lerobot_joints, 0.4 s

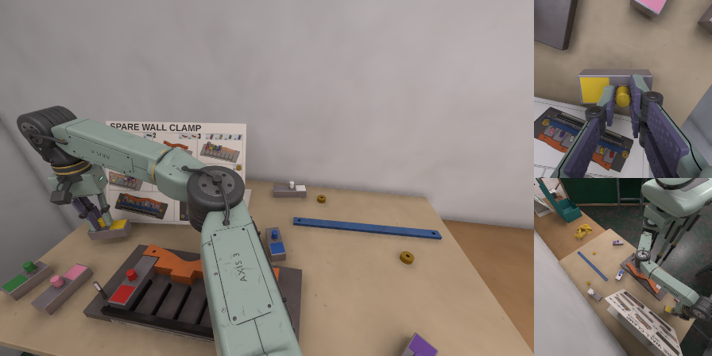R joints -31 103 -81 62 -83 104 -114, 508 563 83, 0 0 -100, -49 87 0, 16. Torso joints 580. Base. Camera 241 29 480, 80 27 -54, 32 -95 0
{"j1.pos": -31.5, "j2.pos": 103.3, "j3.pos": -80.7, "j4.pos": 62.0, "j5.pos": -82.5, "j6.pos": 104.0, "j7.pos": -113.8, "grip.pos": 13, "t1.pos": 579.7, "forward.pos": 0.0, "left.pos": 0.0, "turn_left.pos": 0.0}

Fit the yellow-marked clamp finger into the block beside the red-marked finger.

{"j1.pos": -23.3, "j2.pos": 109.2, "j3.pos": -75.8, "j4.pos": 73.5, "j5.pos": -75.0, "j6.pos": 108.0, "j7.pos": -79.6, "grip.pos": 0, "t1.pos": 580.0, "forward.pos": -0.1, "left.pos": 0.0, "turn_left.pos": 0.0}
